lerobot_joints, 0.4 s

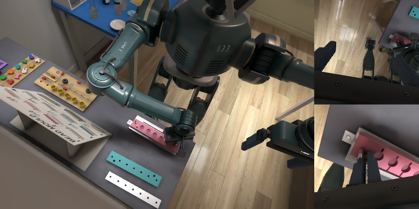R joints 86 9 -102 103 -97 78 63, 354 37 42, 0 1 -100, 52 -85 0, 5. L joints 128 49 -98 97 118 -108 51, 415 241 360, 0 1 -100, 0 -100 -1, 110. Torso joints 360. Base. Camera 635 -37 773, -50 -6 -86, -34 93 13
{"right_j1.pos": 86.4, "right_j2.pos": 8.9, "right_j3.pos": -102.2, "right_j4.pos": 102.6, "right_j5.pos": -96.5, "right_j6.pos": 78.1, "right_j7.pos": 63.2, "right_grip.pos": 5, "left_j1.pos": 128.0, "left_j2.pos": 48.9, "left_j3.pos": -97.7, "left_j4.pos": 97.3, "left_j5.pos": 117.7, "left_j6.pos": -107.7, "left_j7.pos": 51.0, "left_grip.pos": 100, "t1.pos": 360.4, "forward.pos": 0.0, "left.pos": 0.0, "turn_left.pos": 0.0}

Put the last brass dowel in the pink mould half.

{"right_j1.pos": 85.2, "right_j2.pos": 8.6, "right_j3.pos": -103.4, "right_j4.pos": 101.5, "right_j5.pos": -97.6, "right_j6.pos": 77.2, "right_j7.pos": 62.8, "right_grip.pos": 0, "left_j1.pos": 127.9, "left_j2.pos": 48.7, "left_j3.pos": -97.7, "left_j4.pos": 96.7, "left_j5.pos": 117.6, "left_j6.pos": -107.8, "left_j7.pos": 50.7, "left_grip.pos": 100, "t1.pos": 359.1, "forward.pos": 0.0, "left.pos": 0.0, "turn_left.pos": 0.0}
